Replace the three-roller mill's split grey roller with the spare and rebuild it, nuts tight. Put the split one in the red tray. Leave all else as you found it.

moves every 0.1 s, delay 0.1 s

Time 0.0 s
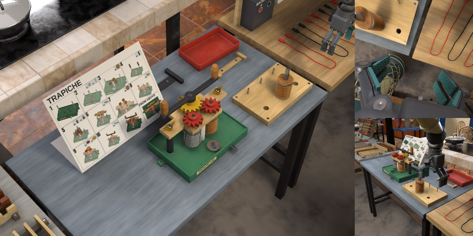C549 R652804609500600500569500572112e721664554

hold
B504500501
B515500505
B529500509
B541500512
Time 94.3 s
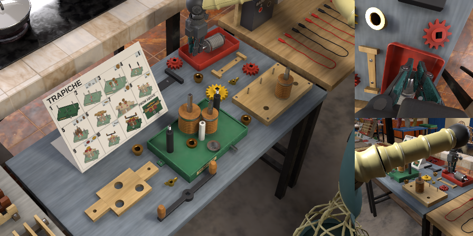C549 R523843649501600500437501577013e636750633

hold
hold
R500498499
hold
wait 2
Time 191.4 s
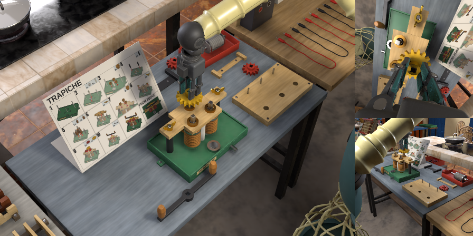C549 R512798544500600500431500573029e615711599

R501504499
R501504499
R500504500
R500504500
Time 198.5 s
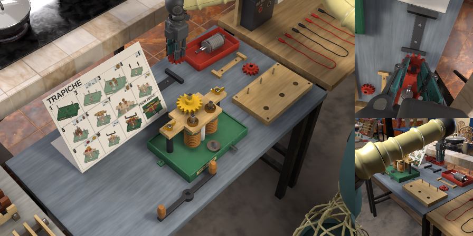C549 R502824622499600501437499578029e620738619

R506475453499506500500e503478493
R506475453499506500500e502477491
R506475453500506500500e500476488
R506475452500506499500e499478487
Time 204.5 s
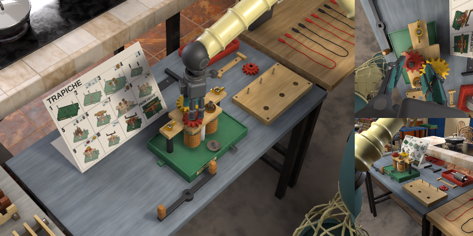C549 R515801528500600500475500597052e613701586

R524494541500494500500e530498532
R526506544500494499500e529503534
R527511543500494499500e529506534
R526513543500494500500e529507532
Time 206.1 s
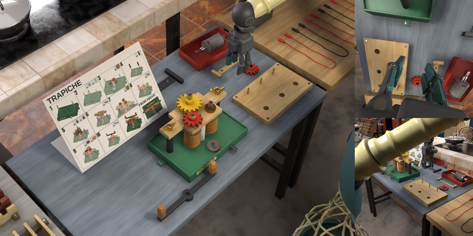C549 R561820600499600499442500582052e667717635

R524521540501495500500e529518515
R524521540501494500500e528518513
R524524539501494500500e526518512
R522528535500495499500e522519511
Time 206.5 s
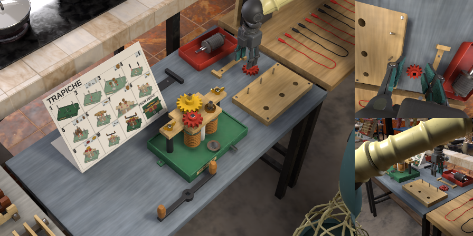C549 R572830618499600500435500576052e681725642

R516528527500497500500e514517508
R510525517501498500500e507513505
R505514507
hold
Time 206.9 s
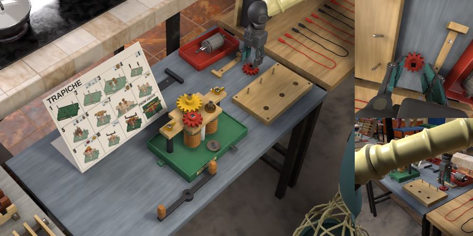C549 R580842631500600499431500573052e688733645

hold
hold
hold
R499506500
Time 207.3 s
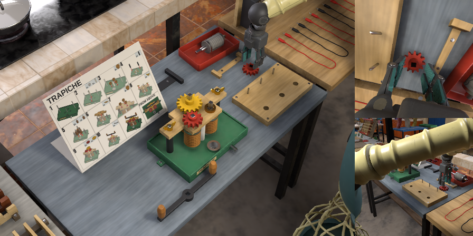C549 R580843631500600500431500572052e688733646

R499512499500499499500
R499512499
R499508500500500500460
R500504500500500500460
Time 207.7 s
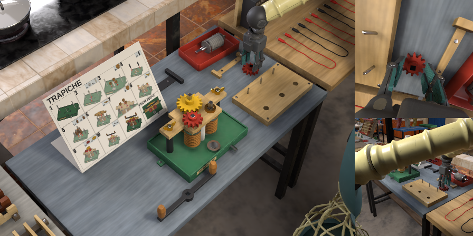C549 R580847631501600500430501572052e686734646

R500501499500500500460
R500500499500500500471
hold
R500500500
hold
R500497499
R499484498e506497500
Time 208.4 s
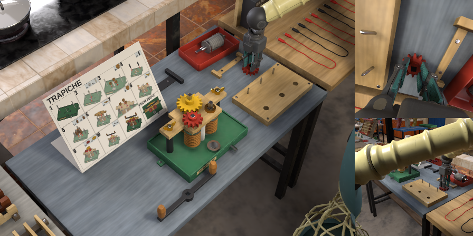C549 R580848631501600500430501572029e685734646

R497469495
R492460485
R486459472
R481463464501499500500e484479490
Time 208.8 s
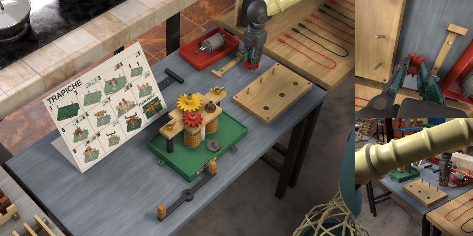C549 R578837628500600499431501572029e686730644

R479467461e479482489
R478471460e475482487
R477474458499499500500e473482486
R477476457e472483485
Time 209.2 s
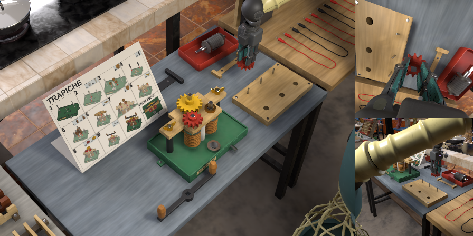C549 R569823612500600501430500571029e678721639

R477476457e471484484
R478476457500499500500e471484483
R477476457e471484481
R477476457e471485480
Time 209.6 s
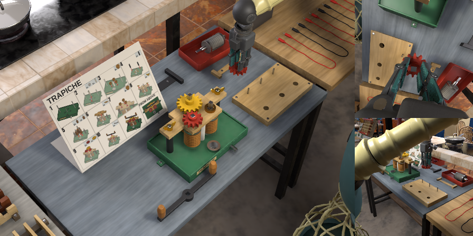C549 R559812593501600500429500570029e664713632

R477476457499499500500e472485479
R477478457e471486478
R477481456500499500500e470488477
R476484455e468490475
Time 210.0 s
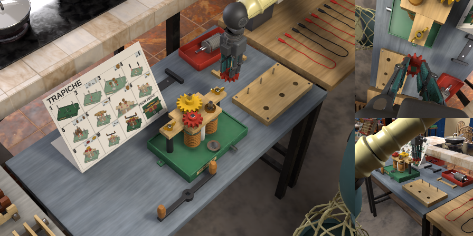C549 R548802574501600500428501570029e651707623

R475488453500499501500e468492474
R475492453e466494472
R476494454499499500500e467496472
R479496461e472498476
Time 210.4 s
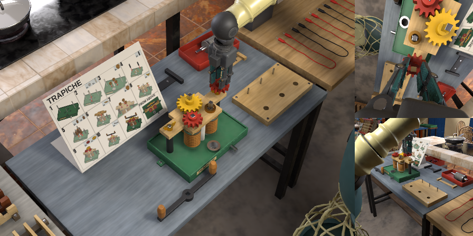C549 R537797554501600500427500569029e636703611

R484498470500499501500e479500481
R492499484
R498499496
hold
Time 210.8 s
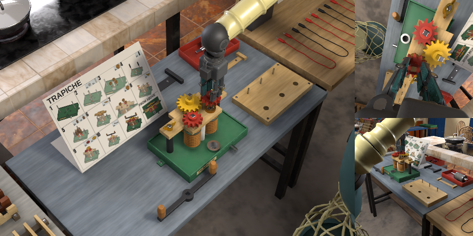C549 R530796541501600500427500568029e626702602

hold
hold
hold
R500500500
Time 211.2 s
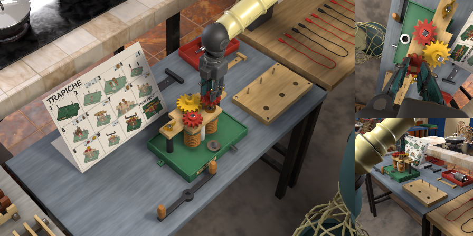C549 R530796541500600500427500568029e627702603

R500502500
R500504500
R500504499
R501504499500501500500
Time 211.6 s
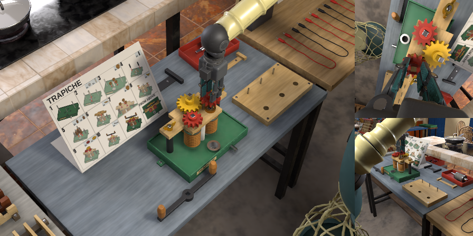C549 R530797541500600500427500568029e626703603

R501504500
R500504500
R500504500
R500504499
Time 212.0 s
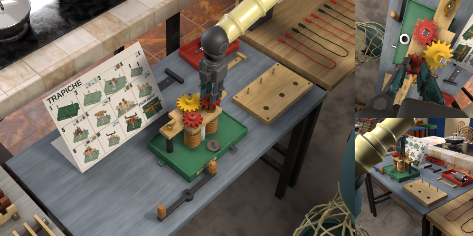C549 R530800541500600500427500569029e626703602

R500504499500502500500
R500504500500503500500
R500504500500502500500
R500504499500501500500
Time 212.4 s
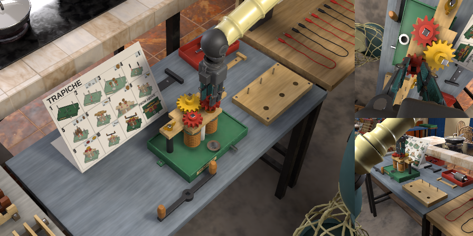C549 R530802541500600500429500570029e625704602

R500504499
R500505500
R500505500
R500504500e498504503
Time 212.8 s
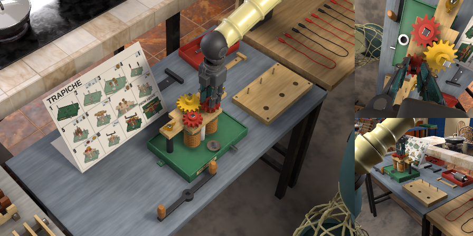C549 R530805541500600500429500571029e624704602

R500504499
R500504500
hold
hold
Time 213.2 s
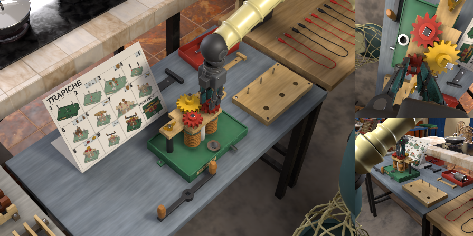C549 R530807541500600500430500571029e623706603

R500499500
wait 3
R500500499500500500522
hold
hold
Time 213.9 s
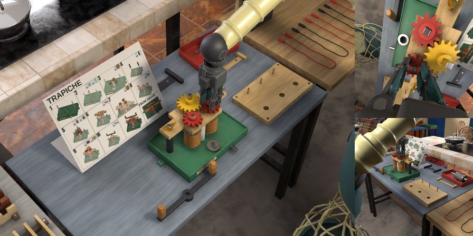C549 R530807541500600500430500571033e623706603

R500500500
hold
hold
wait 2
R498488494
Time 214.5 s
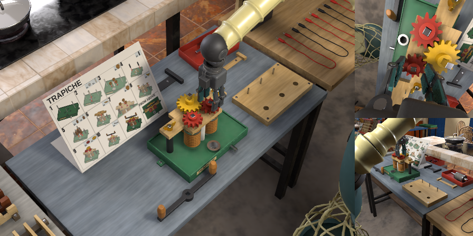C549 R530807541500600500429500571051e623706603

R496478486
R492484470e488493482
R487496457500501500512e477499474
R484503452e472501468
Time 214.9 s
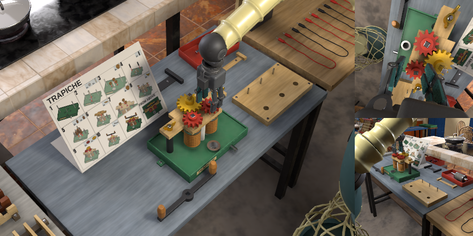C549 R527800531500600500430500571051e621703598

R485505451e473502467
R486507451e473504466
R486512453e473507467
R487522458e474511470
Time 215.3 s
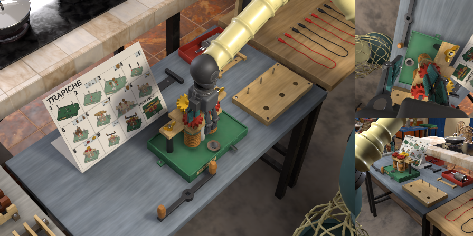C549 R520803510501600500430500572063e609704583

R489531463e474516473
R490536467e475519474
R490538469e476520474
R490539469e477522474
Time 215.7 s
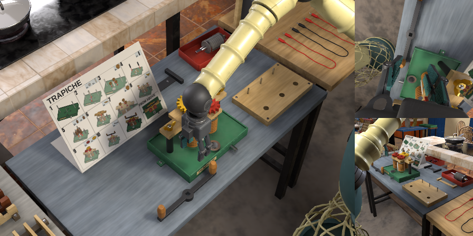C549 R515817494501600500430500572063e597710570

R491539469e478524474
R491540470500501501500e479524473
R492540473e480525475
R494536481
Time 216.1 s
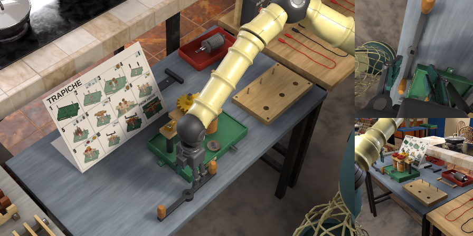C549 R511834481501600500431500572063e587721558

R497529490
R499516497
hold
hold
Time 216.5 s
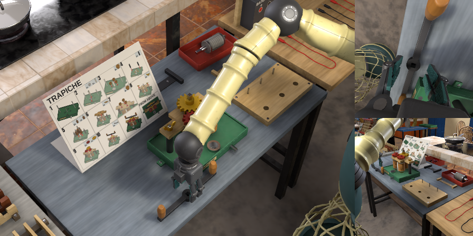C549 R509845476500600500431500572063e582728552

hold
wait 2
R500500501
hold
hold
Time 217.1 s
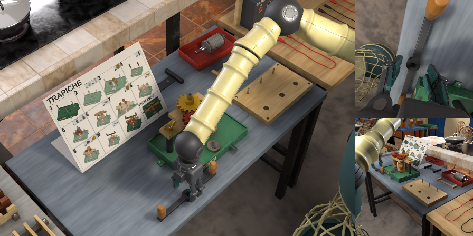C549 R509845476500600500431500572063e582728552

hold
R500509500
R500517499
R500516499
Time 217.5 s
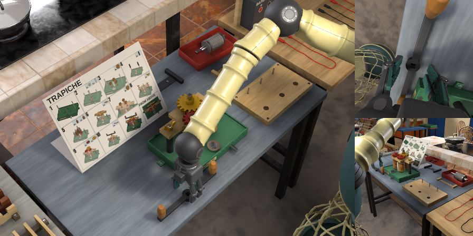C549 R509847477500600500431500572063e581729552

R500510499499500500460
R501505500499500500460
R501502501500500500460
R500500500500500500460e500503502
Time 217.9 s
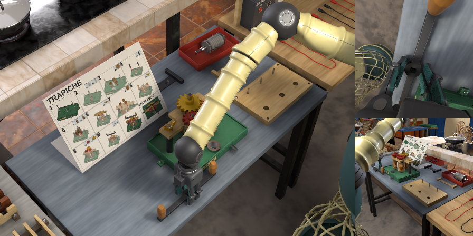C549 R509851476500600499431501572037e580732551

R500500500500500500490
R500500500500500500490
R500500500500500500490
hold
hold
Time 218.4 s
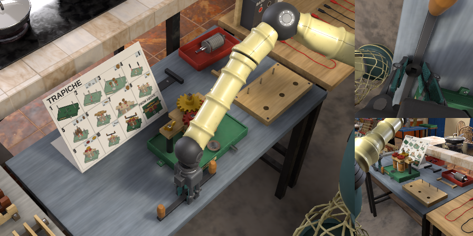C549 R509851476500600500431500572037e580732552

R500485501
R500468503
R501456510e512477513
R501453518e515477520
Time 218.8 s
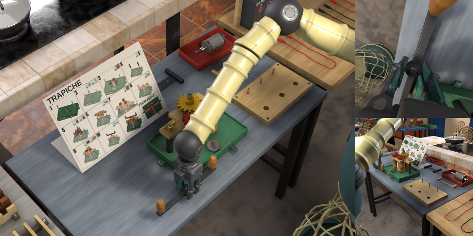C549 R510843477500600500431500572037e582728553

R500454527500499500500e517477524
R501457532e518479526
R502459533500499499500e519481527
R501459535e520482525
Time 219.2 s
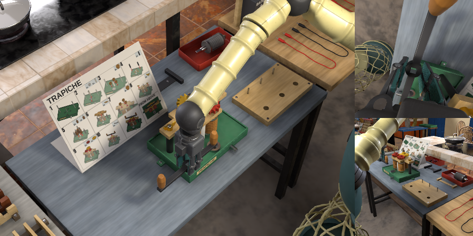C549 R510823489500600500430500571037e590718563

R501459535e521483525
R501460536500499500500e521484525
R501466541e521487526
R501472545500499500500e521491527
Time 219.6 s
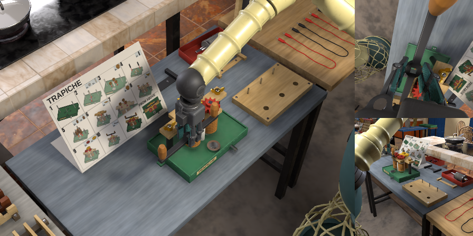C549 R511806505500600499429500570037e599710574

R501477548e521494528
R502480549501499500500e520496528
R502483550
R502486549500499500500
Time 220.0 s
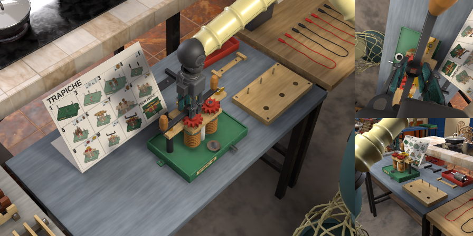C549 R512796527500600500428500569037e609707587

R501491543
R501496533e511504516
R501498517501500499500
R500499505
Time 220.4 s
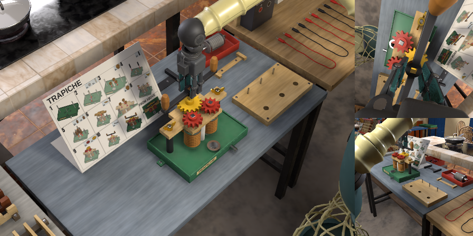C549 R513794544500600499427501569037e616707597

hold
hold
hold
hold
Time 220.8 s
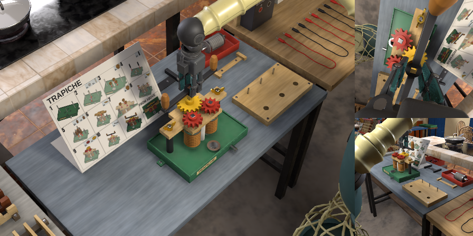C549 R512794544501600500427501569037e616707597

R500500499
R500502499500499501500
R500504499
R500504499
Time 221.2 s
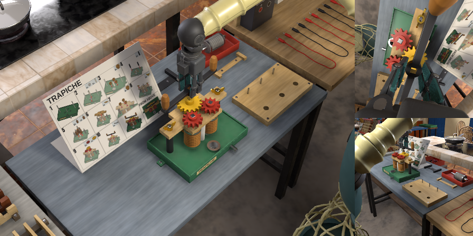C549 R512794544500600500427500568037e616708597

R500504499
R500504499
R501504500
R501504500
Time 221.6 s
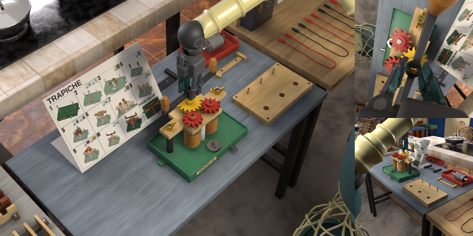C549 R512797544500600500427500568037e616708597

R500504500
R500504500
R500504500
R500504500
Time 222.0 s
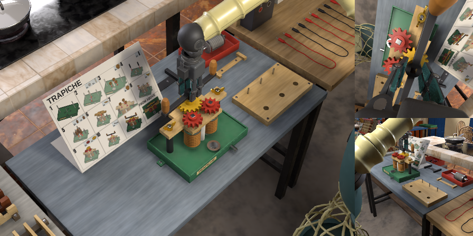C549 R512799544500600500427500568037e615709597

R500504500
R500504500
R500504500
R500504500e498504502
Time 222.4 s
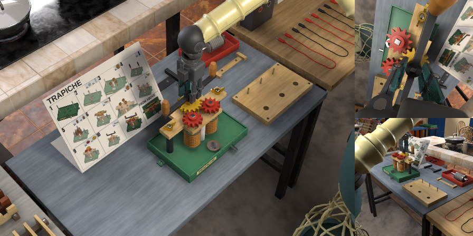C549 R512801544500600500427500568037e615710597

R500503500e499504503
hold
hold
R500501499500500500526
R500500499
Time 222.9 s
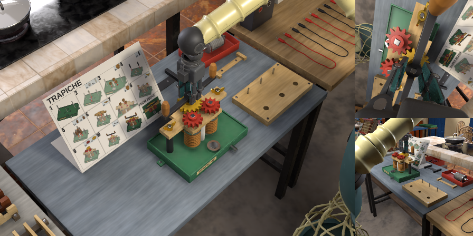C549 R512802544500600500427500568037e615711598

hold
hold
R500500500
hold
hold
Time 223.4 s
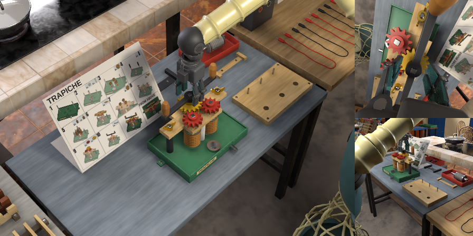C549 R512802544500600500427500568063e614711598

hold
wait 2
R500486499
R501471499500500500540
R505459495501500501540e511482496
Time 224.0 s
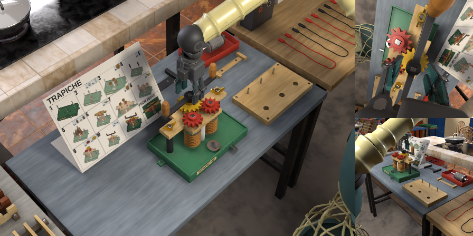C549 R512798544500600499427500568063e615710598

R510454490501500500540e513480496
R513453487500500500533e514478494
R514455485e514477493
R513463486e512481493
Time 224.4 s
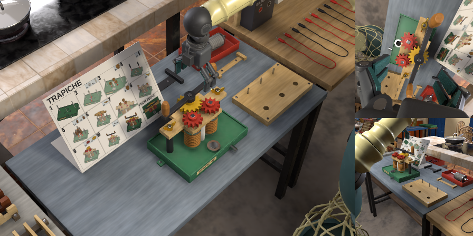C549 R517779539499600500427499568112e621701596

R510472490500500499500e508487495
R505485495
hold
hold
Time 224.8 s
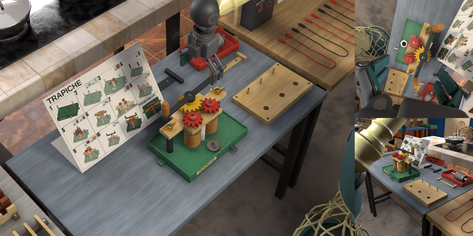C549 R520768536499600500427500568112e625695593

hold
hold
hold
hold
